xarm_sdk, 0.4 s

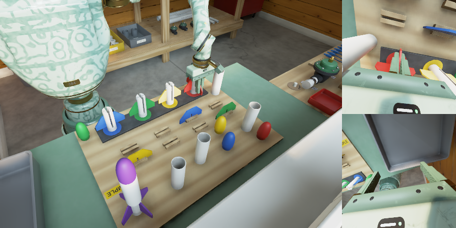R 478 -254 249, 0 0 -100, 0 -100 0, 110. L 331 479 59, 6 1 -100, 13 -99 0, 4. Base. Camera 910 68 620, -63 30 -71, 43 90 1
right.set_servo_cartesian([477.5, -254.0, 249.4, 179.9, 0.1, 0.1])
right.set_gripper_position(850)
left.set_servo_cartesian([331.5, 479.5, 58.6, -179.9, -3.6, 7.7])
left.set_gripper_position(27)
base.move(0.0, 0.0, 0.0)

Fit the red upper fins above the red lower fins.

right.set_servo_cartesian([477.8, -254.1, 249.1, 179.9, 0.1, 0.1])
left.set_servo_cartesian([331.3, 479.9, 56.5, -180.0, -3.6, 7.7])
left.set_gripper_position(2)
base.move(0.1, 0.0, 0.0)
